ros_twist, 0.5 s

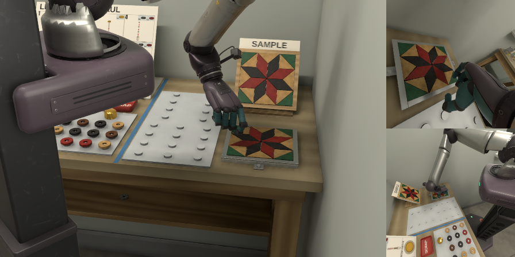R 448 24 42, 0 0 -100, -12 -99 0, 28, tips 16 17 107, 16 77 107, 6 43 74, -10 40 66, -21 39 60. Base. Camera -315 -735 608, 57 68 -46, 76 -65 0

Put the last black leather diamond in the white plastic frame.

twist: {linear: {x: -0.047, y: 0.147, z: 0.038}, angular: {x: 0.00, y: 0.00, z: 0.00}}
gripper: {position: 0.028}
thumb: {thumb_x: 0.000, thumb_y: 0.000, thumb_z: 0.000}
index: {index_x: 0.000, index_y: 0.000, index_z: 0.000}
middle: {middle_x: 0.000, middle_y: 0.000, middle_z: 0.000}
ring: {ring_x: 0.000, ring_y: 0.000, ring_z: 0.000}
little: {little_x: 0.000, little_y: 0.000, little_z: 0.000}
cmd_vel: {linear: {x: 0.000, y: 0.000}, angular: {z: 0.000}}
